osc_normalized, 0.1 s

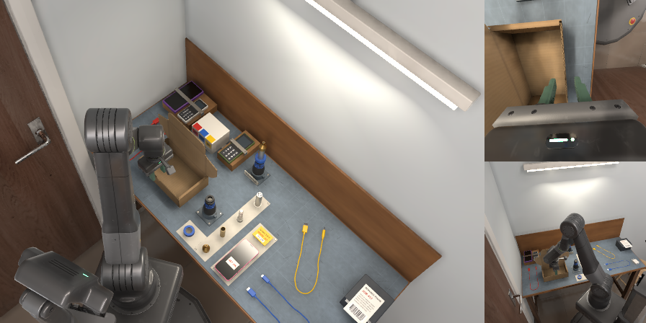R 448 43 110, 0 0 -100, -85 53 0, 36. Base. Camera -320 -318 1644, 50 5 -86, 22 -97 7

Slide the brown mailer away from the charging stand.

[-0.005, -0.004, -0.058, 0.000, 0.000, 0.000, 0.40, 0.000, 0.000, 0.000]
